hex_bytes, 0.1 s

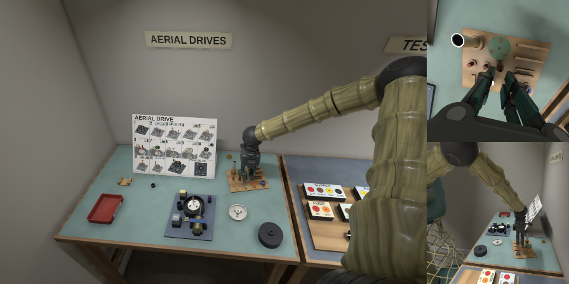R 162 756 673, 0 100 -1, 100 0 1, 22. Base. Head -27 39. Camera 1634, 0 64 77, 100 0 0

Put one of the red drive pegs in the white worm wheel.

8057FD83B800800800CCC800800800800800
